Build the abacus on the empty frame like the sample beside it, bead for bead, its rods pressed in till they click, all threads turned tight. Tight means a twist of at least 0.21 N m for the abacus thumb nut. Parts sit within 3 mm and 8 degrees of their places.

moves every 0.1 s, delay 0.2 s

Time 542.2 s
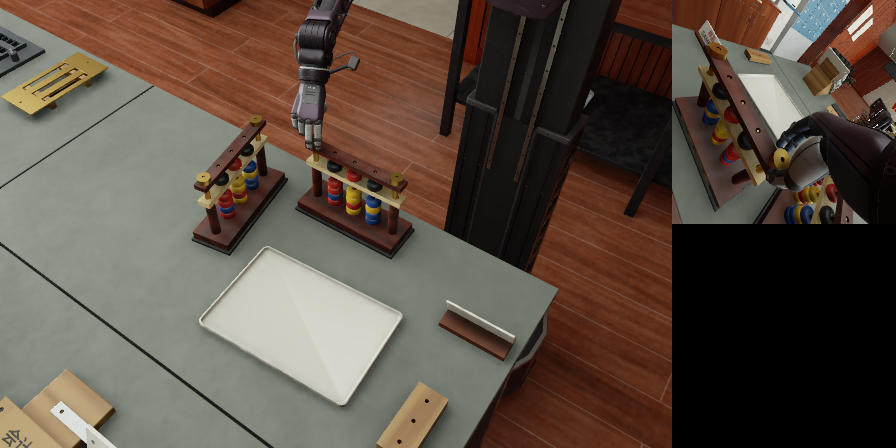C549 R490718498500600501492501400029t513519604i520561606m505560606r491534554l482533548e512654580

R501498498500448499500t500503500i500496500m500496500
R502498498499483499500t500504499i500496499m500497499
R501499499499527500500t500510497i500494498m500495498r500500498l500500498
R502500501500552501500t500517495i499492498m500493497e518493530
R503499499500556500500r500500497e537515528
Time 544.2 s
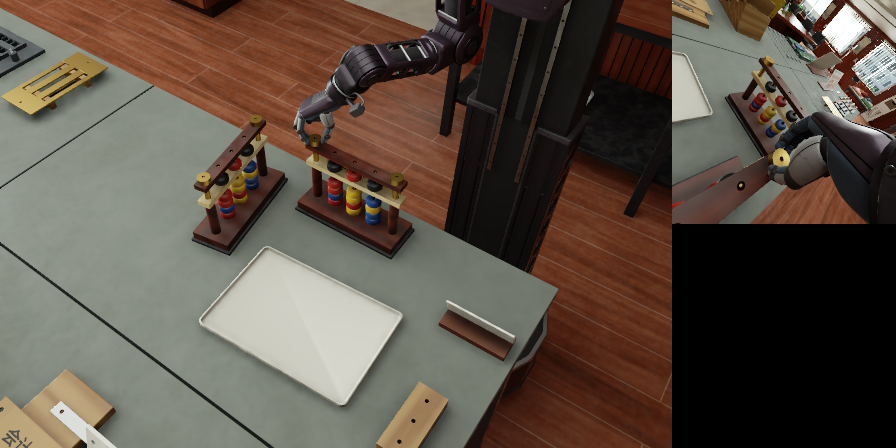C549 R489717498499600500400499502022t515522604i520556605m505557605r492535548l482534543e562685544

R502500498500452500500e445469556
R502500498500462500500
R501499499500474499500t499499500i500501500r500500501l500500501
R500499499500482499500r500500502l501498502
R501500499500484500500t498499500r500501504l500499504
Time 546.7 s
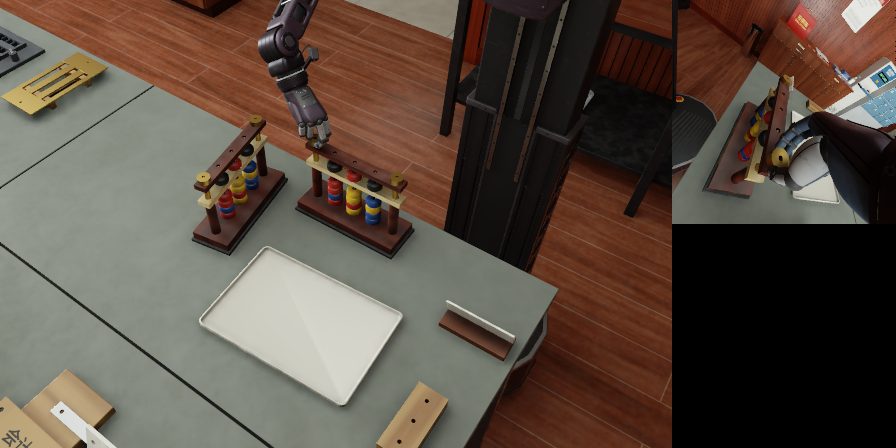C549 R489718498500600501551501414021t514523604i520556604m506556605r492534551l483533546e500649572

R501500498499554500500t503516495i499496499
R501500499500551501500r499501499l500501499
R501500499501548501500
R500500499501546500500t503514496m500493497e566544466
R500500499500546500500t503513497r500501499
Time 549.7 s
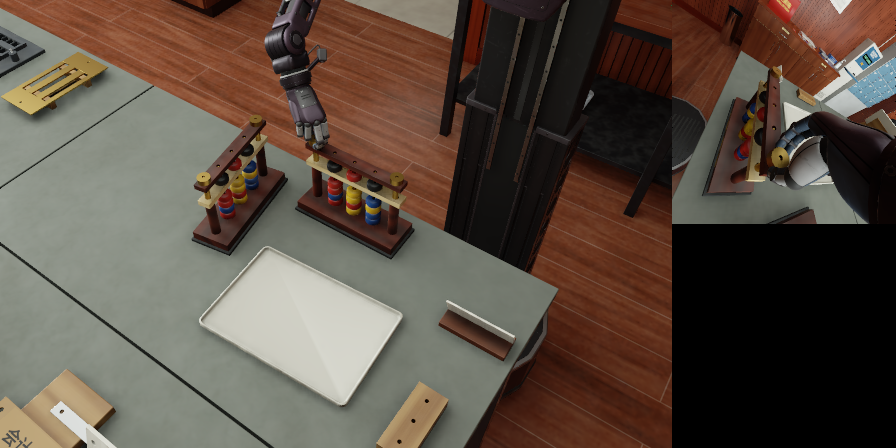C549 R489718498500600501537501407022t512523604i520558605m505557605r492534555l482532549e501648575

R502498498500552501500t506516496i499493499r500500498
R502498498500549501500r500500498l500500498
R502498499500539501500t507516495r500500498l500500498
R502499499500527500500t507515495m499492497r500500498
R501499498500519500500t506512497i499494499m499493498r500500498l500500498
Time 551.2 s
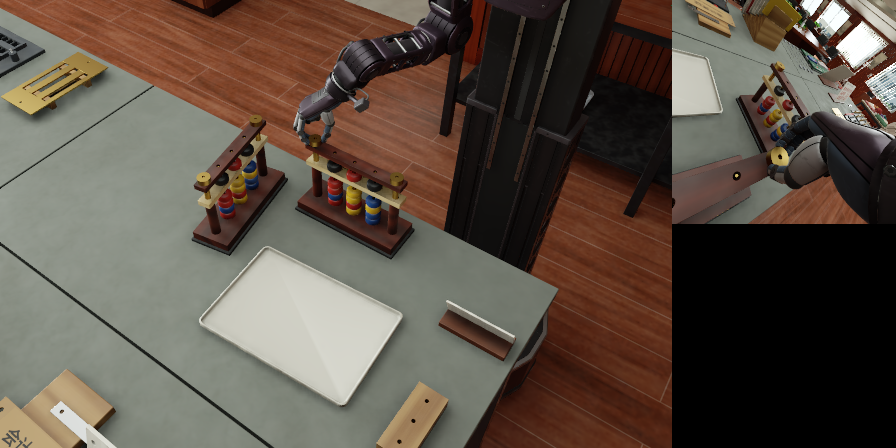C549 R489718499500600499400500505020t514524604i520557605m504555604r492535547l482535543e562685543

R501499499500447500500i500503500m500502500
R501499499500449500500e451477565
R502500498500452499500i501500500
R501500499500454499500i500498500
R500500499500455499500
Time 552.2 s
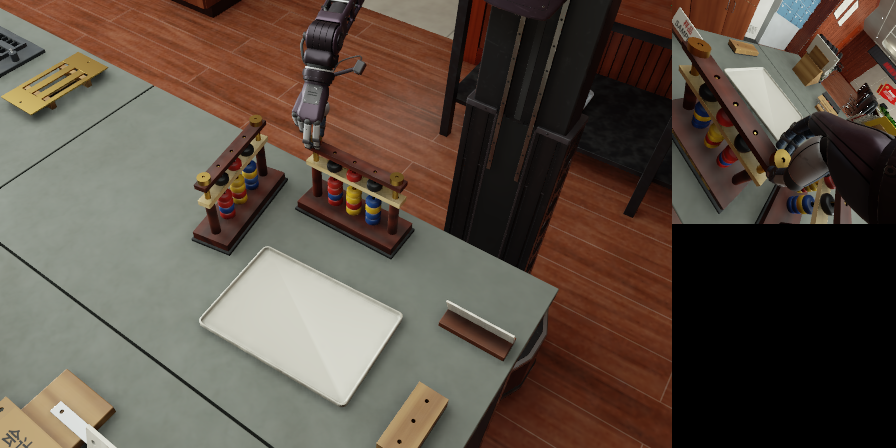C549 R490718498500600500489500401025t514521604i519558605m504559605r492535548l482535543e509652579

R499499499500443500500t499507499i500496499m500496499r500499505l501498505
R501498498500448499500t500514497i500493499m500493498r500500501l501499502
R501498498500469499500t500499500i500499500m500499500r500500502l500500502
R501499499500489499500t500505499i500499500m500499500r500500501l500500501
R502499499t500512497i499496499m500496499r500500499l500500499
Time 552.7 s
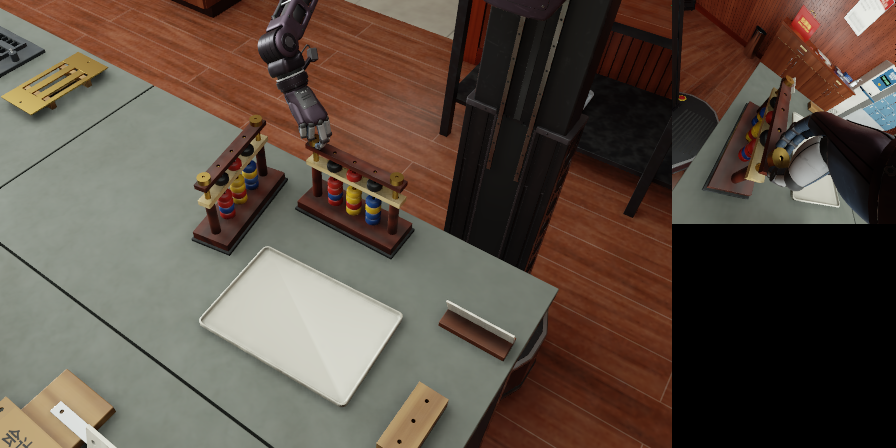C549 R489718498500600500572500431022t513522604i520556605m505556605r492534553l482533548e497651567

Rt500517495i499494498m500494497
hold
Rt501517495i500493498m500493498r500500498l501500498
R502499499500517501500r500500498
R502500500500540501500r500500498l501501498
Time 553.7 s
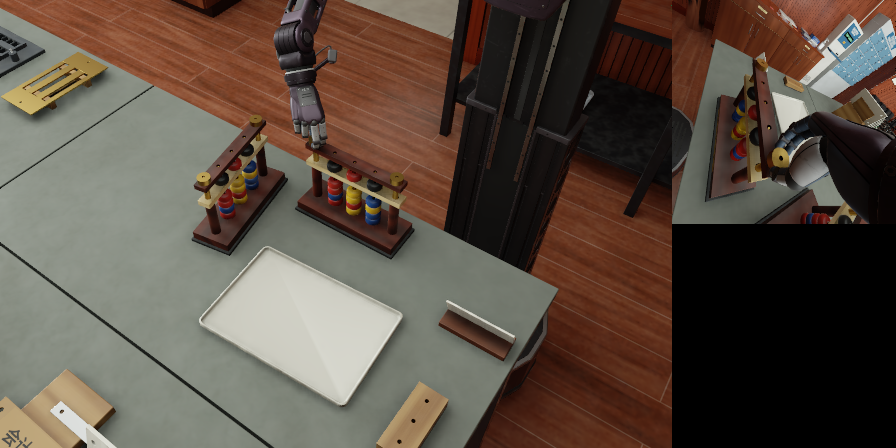C549 R489718498500600501518501402020t511523604i520555604m505555605r492534550l482533545e504649577

R502499499500549501500t506515496i499496499m500494498r500501499l500501499
R501500498500547501500t506513496m500494498
R501500498500547501500t506511497
R501499498500547500500m500494498r499501499l500501500e554532452
R501499498501550500500i499495499e546526444
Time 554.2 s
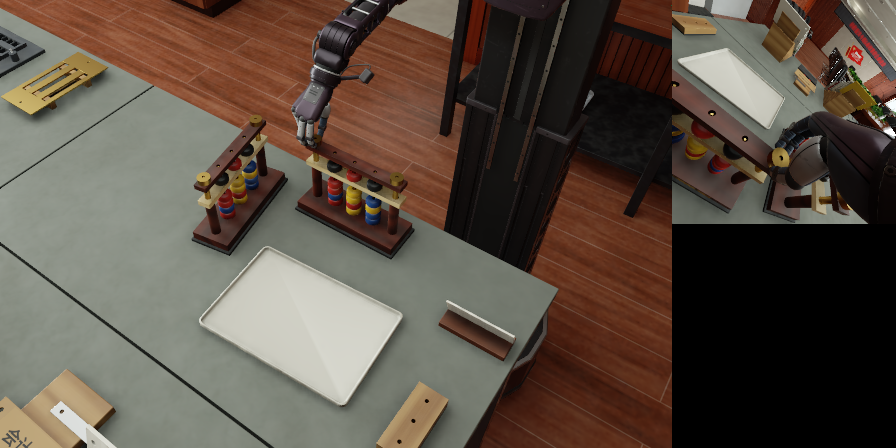C549 R489718498500600500434500425020t511523604i520556605m505556605r492535548l482534543e538673574

R501500498501553500500i499494499
R500499498500556501500t503512497r500501499e543514418
R501499498500532501500t501506498i499497499m500497499
R501500498501487500500t499500500i500501500m500501500r500499500e492498518
R501500499501463500500t500497500i500502500m500502500r500499500
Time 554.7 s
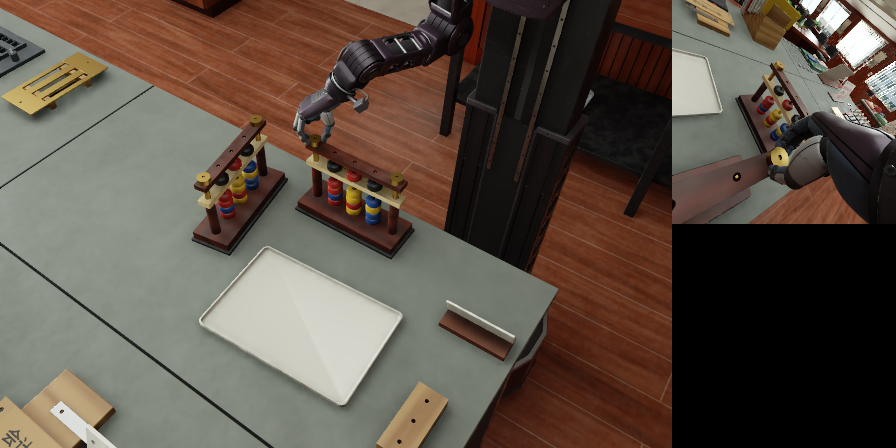C549 R489718498500600499400500506021t514523604i520556605m505556605r491536547l482535543e563686542

R502499500500467500500t501497500i500503500m500502500
R502499499500478500500i500502500m500502500
R502500497500483500500
R501500498500484500500
R500500500500484500500i500498500
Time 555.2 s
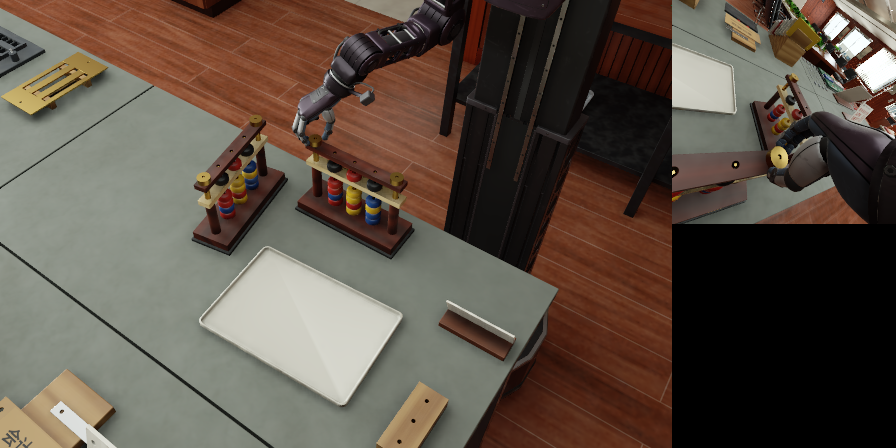C549 R490718498500600500405500468027t513520604i520560605m505560605r491535547l482535543e555682557

R499500501500477500500e471485530
R500500500500466500500t500499500r500500501l500499501
R500500500500458499500i500501500r500499503l500500502
R500500499500456499500l500498504
R500500499500454499500l500499503
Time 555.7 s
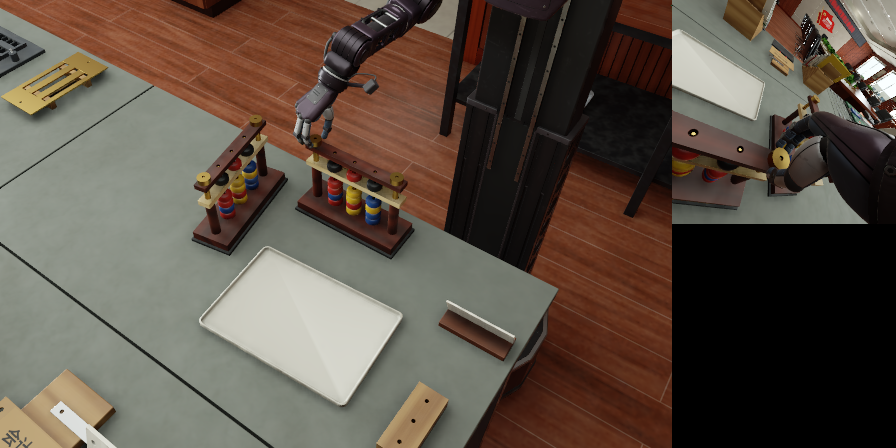C549 R489718498499600500424500435027t513520604i520559605m505560605r491535547l482535543e543676570

R501500498500450499500r500500502l500500502
R500499499500448500500l501500501e430446496
R498499501500449500500r500500502l501500501
R498499500500449500500t500501500i500498500m500498500r500500504l501499503e469488476
R499499499500445499500t500504500m500497500
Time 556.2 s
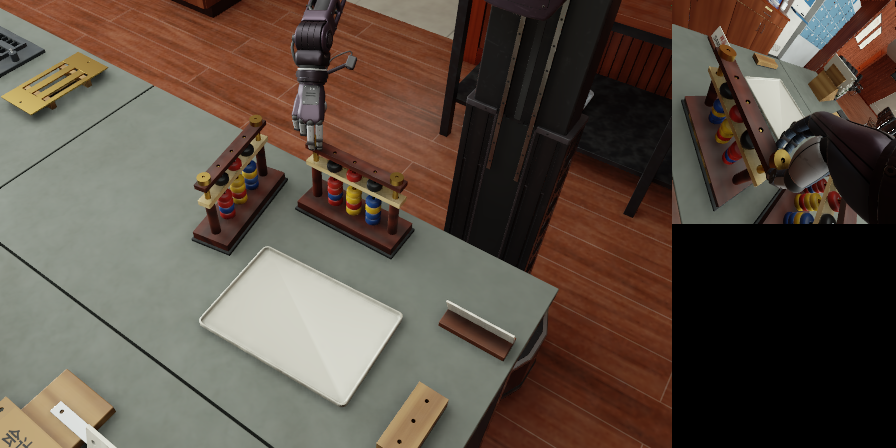C549 R490718498500600501500501400028t513519604i520560605m505560605r492534551l482534547e508651579

R501498498499456499500t500511498i499495499m500494498r500501500l500500499
R501498498499497499500t501517496i499492498m500491497r500500498
R502500499500537500500t501516495l501500498
R503500499500555500500t500517495i500493499r500500498l501500498e520496530
R503499498499555500500m500493498r500500498e539519526
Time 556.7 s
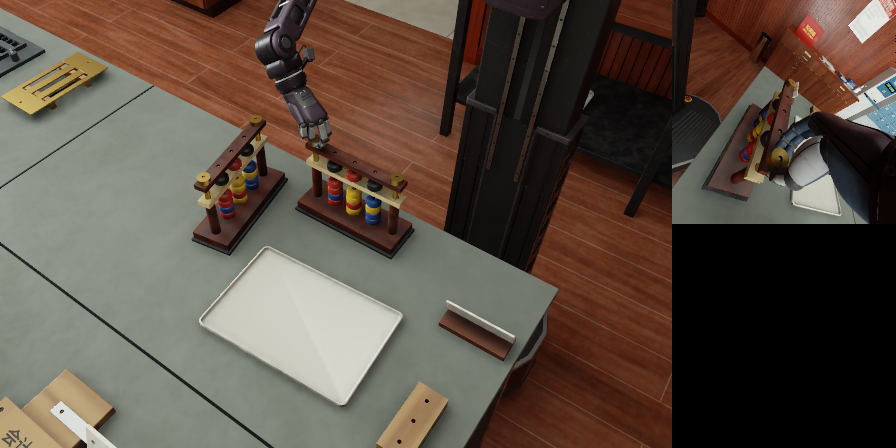C549 R489718498500600500562500421021t514522604i519556605m505556604r492534553l482533548e499649570

R503499497499554500500r500500498l500500498e558540518
R501499498500553501500t504516495m500492497r500500498l500500498
R501499498500551501500t505514496i499496499m499493498r500500498
R501499499500548501500t505512497i499497499m499494498r500500498l500501498
R500499499501546501500t505510497i499498499m500495498r500501498
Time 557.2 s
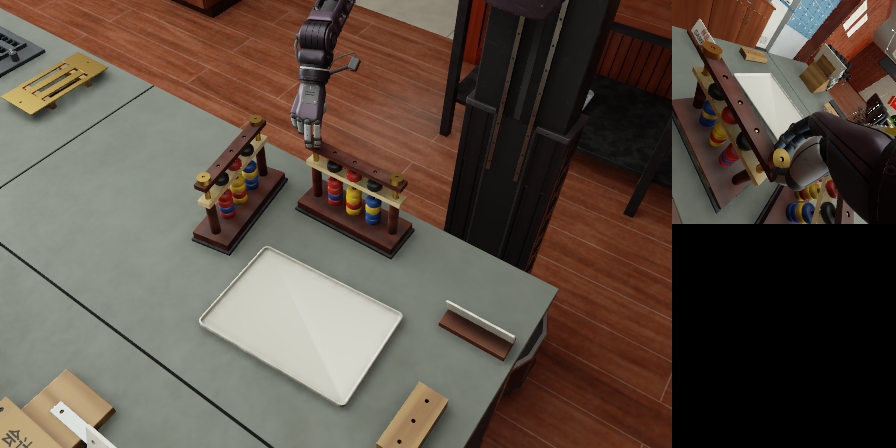C549 R489718498501600500471500404020t510523604i520554605m506557605r492534550l482533545e521661580

R500500499501547501500t504508498
R500500499501548500500t502507498l500501499e551530447
R501500499501550500500t501510498i499495499m500493498r500501499
R500499499501552500500t501513496i499493498m499492497
R500499499501549501500t501512497i499494499m499493498e539509422
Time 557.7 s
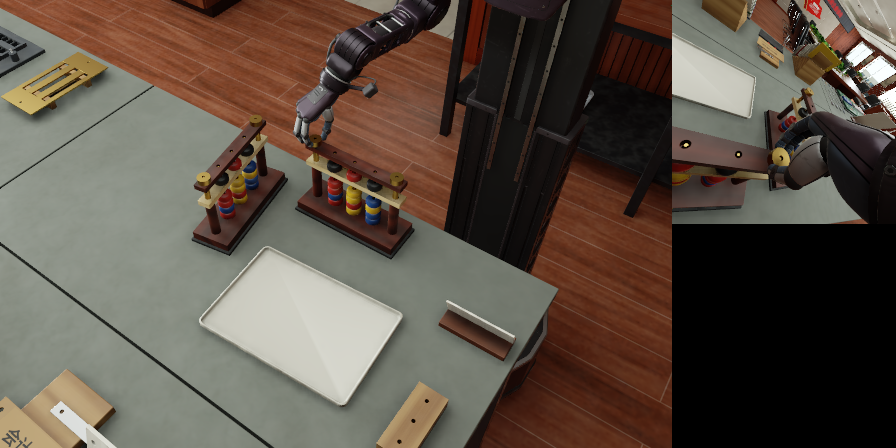C549 R489718498500600499409500459020t514524604i520556605m506557605r492535548l482534543e552681561

R501499499501514501500t500505499i500498499m500498499e511502478
R502499500501471500500t500499500i500502500m501502500r500499501
R501500502500449500500t500497500i500503500m501503500e463488572
R501500501500447499500
R502500499500450499500m500501500
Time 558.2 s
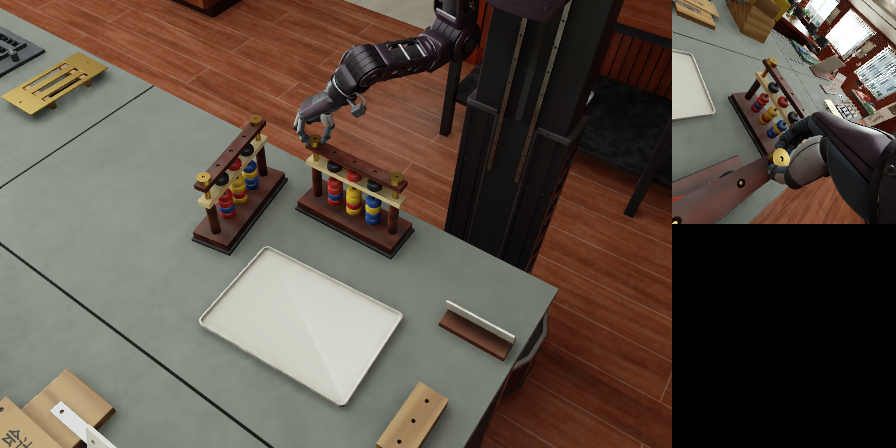C549 R489718498499600501400499497021t514523604i520556605m505558605r492535547l482535543e561685546

R502500498500452499500
R502500498500454500500
R501500499500454500500t500499500r500500502l500499501
R501500499500451499500t499498500i500501500l500499503
R501500499500449499500
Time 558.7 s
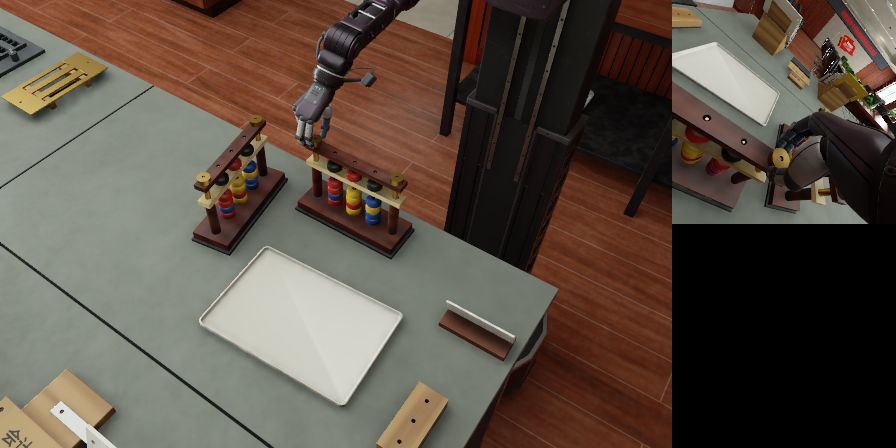C549 R489718498499600501439500420026t514521604i520559605m506560605r492535548l482535543e535671575

R499500500500448499500r500500502l500500502e434449491
R498499500500449499500i500499500m500499500r500499506l501499504
R498498499500447499500t499502500i500499500l501499504
R500498499500444499500t500508499i500496499m500496499r500500502l500499502
R501498499499456499500t500501500i500499500m500499500r500500501l500500502
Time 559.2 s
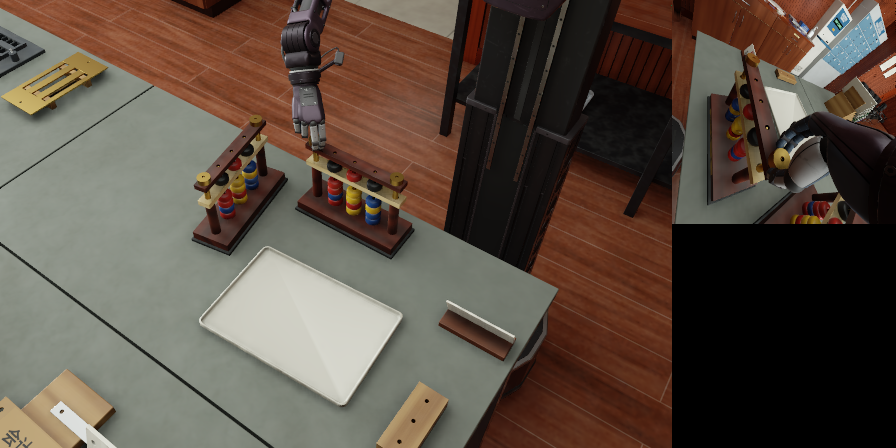C549 R489718498499600501525501403028t513519604i520560605m506559605r492534552l482534546e502648576

R501499498499478499500t500507499i500496500m499496499r500500499l500501500
Rt500513497i499494499m499494498r500500497l500500498
Rt500516495i499493498m500493497r500500497l501500498
R502499499t500517495i499493498m500492498l501500498
R502499499501515500500i499493498m500492498r500500498l501500498
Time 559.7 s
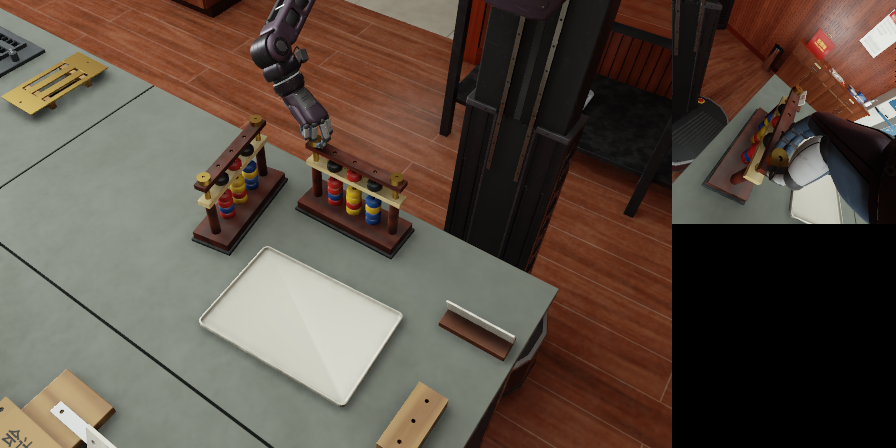C549 R489718498500600500575500434021t515522604i520556605m505556605r492534554l482533549e497650566

R502500499501538501500t499516495r500500498e510491525
R501500500500553501500r499500498l500500498
R502499499499556500500t500515496i500495499m500493498r499500498l500500498e529505530
R502500498499555500500t501513496r500500498e548529524
R502500498499554500500t502512497i500497500m500494498r500501498l500501498e564546513
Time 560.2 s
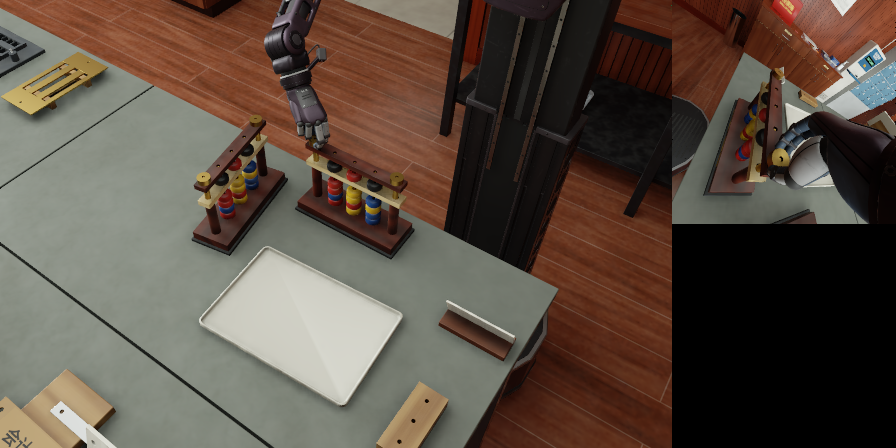C549 R489718498499600501538501408019t513523604i519555605m505556605r492534550l483533546e500647574

R501499499500552501500t503510497i499498499m500495498
R501499499501549501500t503508498i499499499m500496498
R501500499501547501500t503506499i499499500m500496499r500501499l500501500
R500500499500546501500t502507499i500498500m499494498
R501500500501547500500t502511497i499495499m499492497r500501500
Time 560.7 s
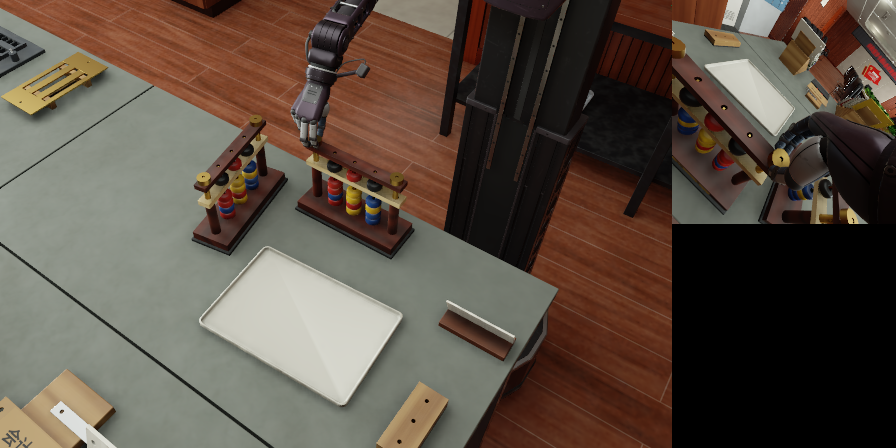C549 R489718498500600500448500415020t513523604i520555605m506557605r492534548l482534543e531668578

R501500499501549500500e547527445
R501500499501544500500t501510498r499501500
R501500500501531500500t501508498m500492498l500500499
R501500500501522500500i500495499r500501499
R502500500501519500500t500507498m500494498
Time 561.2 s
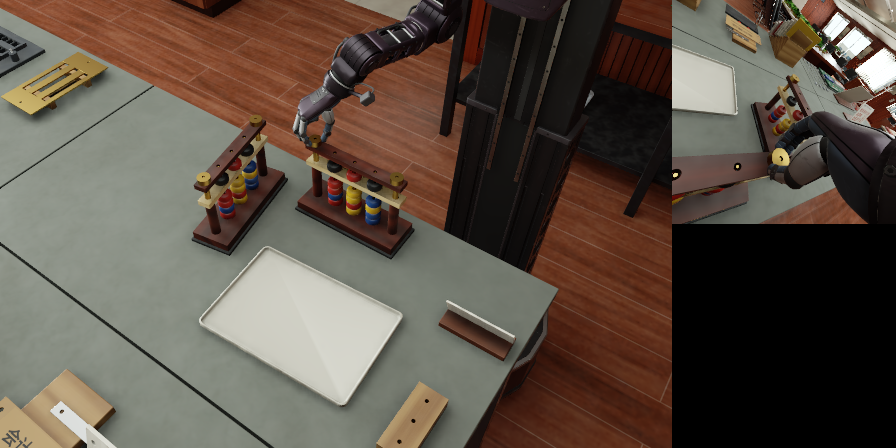C549 R489718498500600499402500481020t514524604i519556605m505557605r492535548l482535543e557684554

R502500500501518500500t499506498i500496499e514503471
R502500500500518500500t499505499i499497499m500495498r500500501l500500501e518501464
R502500499500514500500t499503500i499498500m500496499e516500467
R501499500501490500500t500502500i500499500m500499500e493499516
R501500500501461500500t501500500i500501500m500501500r500500499l500500499e471495562
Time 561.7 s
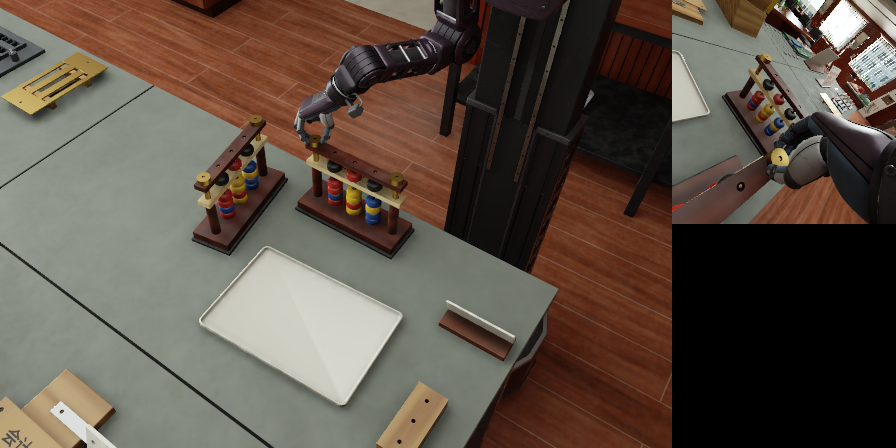C549 R489718498500600499401500517020t515523604i520555605m505556605r492536547l482535543e565686537

R502500501500447500500t501497500i500503500m500503500
R502500501500447499500t499497500i500504500m500504500
R502500499500450499500
R502500498500452499500m500501500
R501500498500454500500l500500501
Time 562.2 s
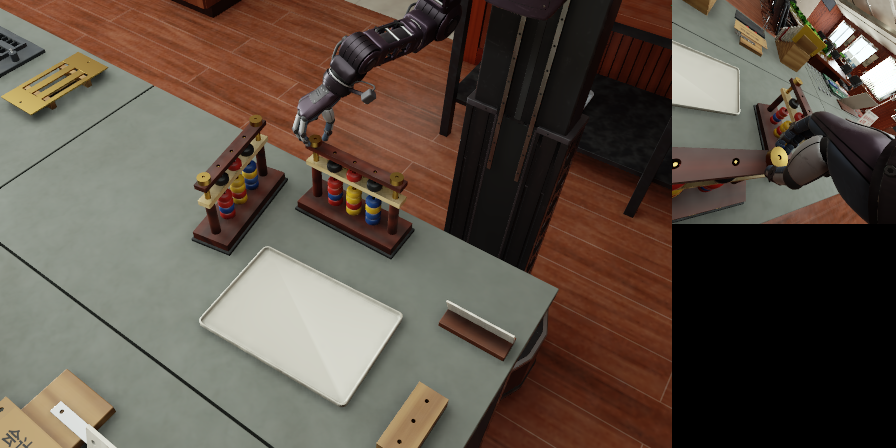C549 R489718499500600501412500452027t515520605i520560606m505560606r492536547l481535542e547679566

R501500499500454500500t499499500r500498502l501499503
R501500499500452499500t498499500r500498505l501498503
R500500499500449499500r500499504l501499504
R498499499500449499500r500500503e434450490
R497499500500448499500t499502500i500498500m500498500r500500505l500499503
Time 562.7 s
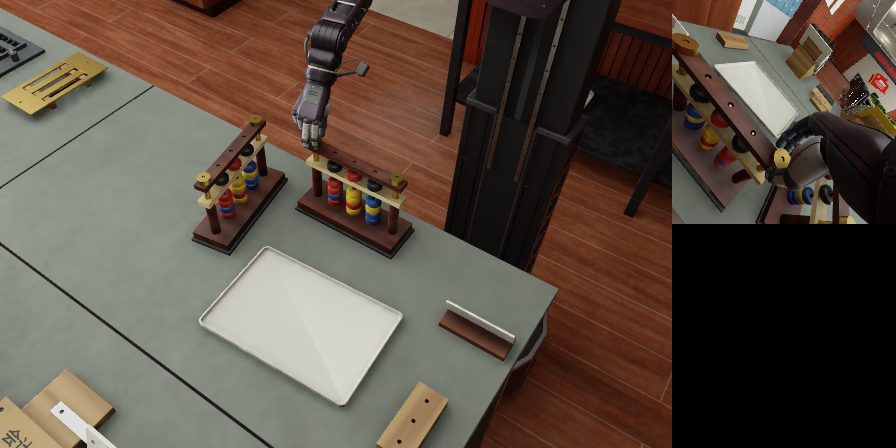C549 R490718498499600501479501402029t514519605i520560605m505561606r492534550l482533545e513655580

R499499499499447499500t500503499m500497499l500499503
R500498498499444499500t500509498i499495499m500495498r500500502l500500501
R501498498499470499500t500504499i500498499m500497499r500500501l500500501
R501498498500515500500t500509498i499495499m500495499r500500498l500501499
R501499500500547500500t500516496i499494499m500494498l501500498e512490528
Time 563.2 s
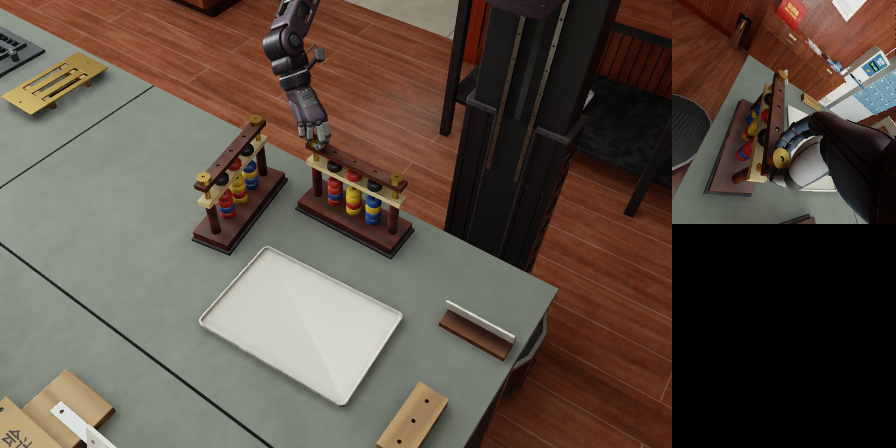C549 R489718498499600500566501425022t514522604i520557605m505557605r492534555l482533549e498649569

R503499499499556500500t500517495i499493498m500493497r500500497e529506530
R503499498499555500500t501516495i499492498m500492497l501501498e548529524
R502499498499555500500t502516495m500491497r500500498l500500498e564546513
R501498498500552501500t504516495r500500498l500500498
R501498499500549501500i499494498m499491497r500500498l500500498
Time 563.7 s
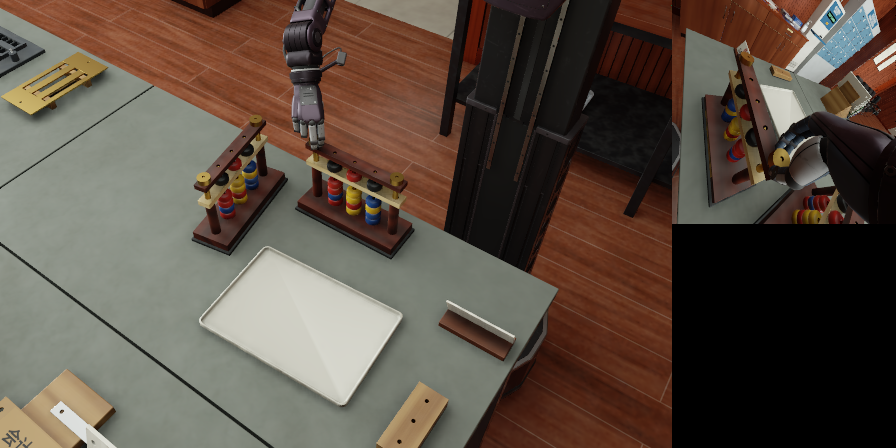C549 R489718498500600500500500400020t511524604i520555605m505557605r492534552l483533547e510653579

R501499499500540501500t504514496r500500498
R501499499501528501500t503512497i499495499m499492498r500500498l500501498
R501499499501519500500t503510498r500500498
R501499499500516500500r500501498
R501499499500515500500t502508498m500494498l500501499
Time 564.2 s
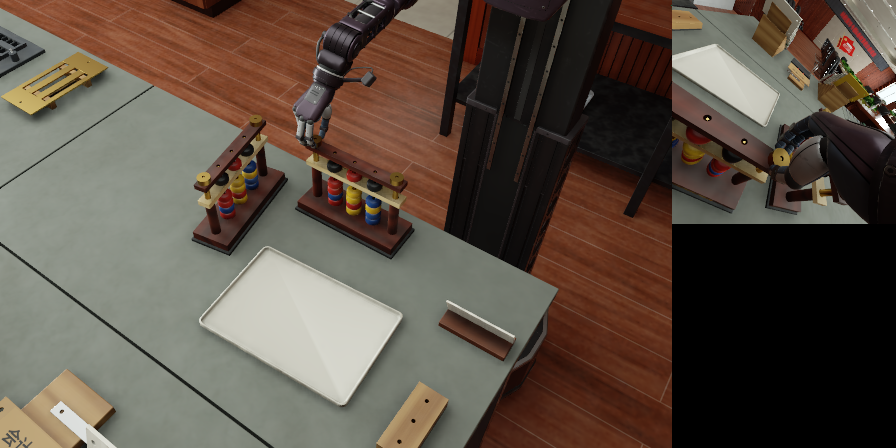C549 R489718498500600500431500428020t513524604i520556605m505557605r492534549l482534544e539674573

R501499499501515500500t501507498i500496499m500495498
R501499499501522500500t500505498i500497499m500496498r499501500l500501500
R501499499500536500500t500503499i500498499m500497498l500500501e533517459
R501499499500547501500m500497499r500500501l500499502
R501499499501552501500t500507498i499496499m500495498e539513427
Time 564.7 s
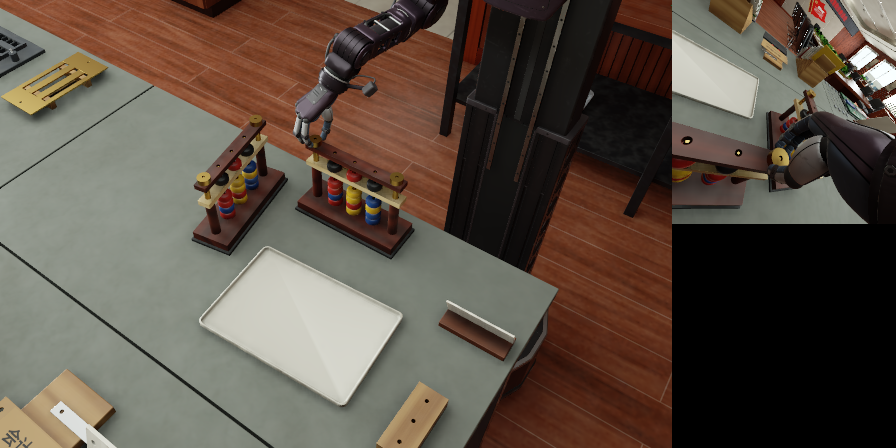C549 R489718498500600500409500459021t514523604i520556605m505557605r492535548l482535543e554682558

R501500499500490500500t500505499i499497500m500497499e491496514
Rt500501500i500499500m500499500r500500499l500501499
Rt500497500i501504500m500502500
Rt499496500i500504500m500503500
Ri500503500
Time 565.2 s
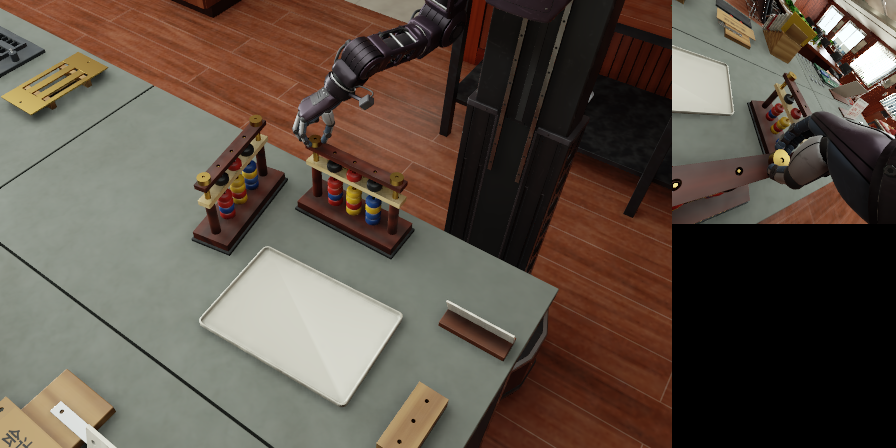C549 R489718497500600500403500477020t515524604i520555605m505558605r492535548l482534544e556683555

Rt499499500m500501500
R501500498501501500500t499499500r500500502l500500501
R500499500501499500500r500499505l501498504e493499504
R500499499501483500500t499499500l500499503e478492525
R500500499501465500500l501498503
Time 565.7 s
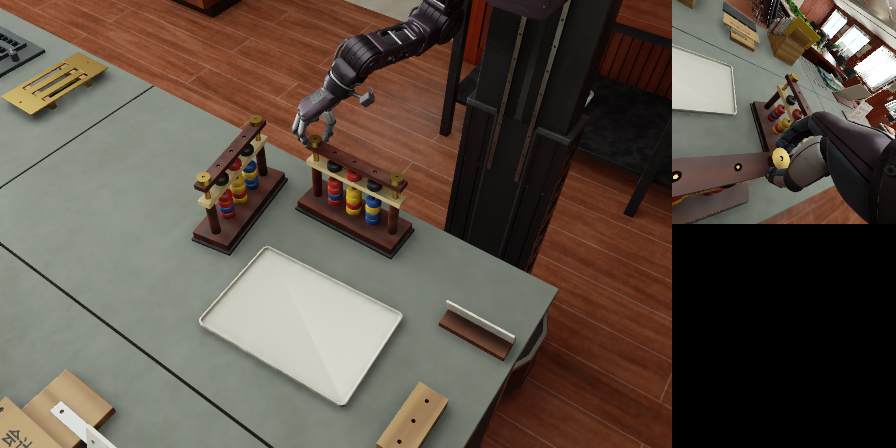C549 R489718498500600500403500476028t514520604i520559605m505560605r492535548l481535543e556683555

R500500500500456500500r500500502l501499503
R501500500500455499500
R501500499500455499500r500500502
R501500498500454499500l500500501
R502500498499451499500r500500502
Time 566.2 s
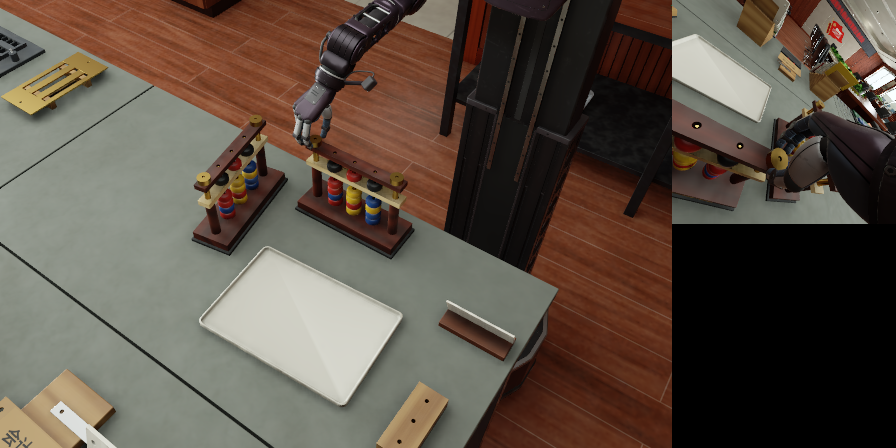C549 R489718498500600501430500428028t513519604i520559605m505560605r492534553l483533549e537673573

R501499499499449499500e427440498
R498499501500450499500t499500500e442454485
R497499501500451500500t499501500i500498500m500498500
R499499499500448499500t500502500i500499500m500499500
R501498498500445499500t500500501
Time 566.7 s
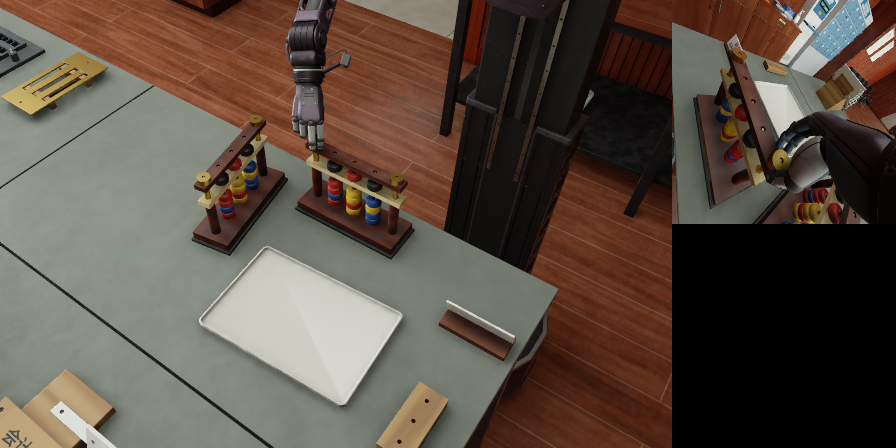C549 R489718498500600501511501401028t513519604i520560605m505560605r492534556l482533550e504647578

R501498498499475499500t500502500i500499500m500499500
R501499499500520500500t501509498i499495499m500495499r500500498l500500499
R502500501500549500500t501517495i499491498m500492497l500500498e513490529
R504499500499556500500t502517495i499491498m500492497r500500497e531509530
R504499498499556500500t503516496i499491498m500493498l501500498e550532525
